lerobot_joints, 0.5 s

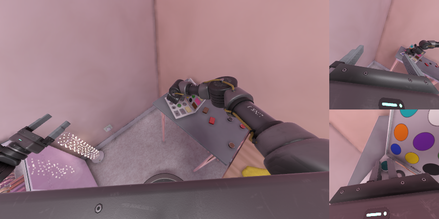R joints 76 4 -111 56 -50 -50 -18, 737 -154 32, 72 -32 -62, -40 -91 0, 18. L joints -27 30 56 132 -54 9 -116, 389 436 254, 91 -41 -7, -40 -91 9, 110. Torso joints 739. Camera 122 -3 647, 61 -3 -79, -6 -100 0
{"right_j1.pos": 75.5, "right_j2.pos": 3.8, "right_j3.pos": -111.3, "right_j4.pos": 56.1, "right_j5.pos": -50.0, "right_j6.pos": -50.2, "right_j7.pos": -17.6, "right_grip.pos": 16, "left_j1.pos": -26.7, "left_j2.pos": 30.0, "left_j3.pos": 55.7, "left_j4.pos": 132.3, "left_j5.pos": -54.0, "left_j6.pos": 8.9, "left_j7.pos": -115.8, "left_grip.pos": 100, "t1.pos": 738.9}

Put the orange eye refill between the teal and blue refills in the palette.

{"right_j1.pos": 81.8, "right_j2.pos": 10.6, "right_j3.pos": -106.4, "right_j4.pos": 69.1, "right_j5.pos": -58.1, "right_j6.pos": -49.1, "right_j7.pos": -16.3, "right_grip.pos": 40, "left_j1.pos": -26.6, "left_j2.pos": 30.0, "left_j3.pos": 55.5, "left_j4.pos": 132.3, "left_j5.pos": -54.0, "left_j6.pos": 8.8, "left_j7.pos": -115.8, "left_grip.pos": 100, "t1.pos": 740.1}
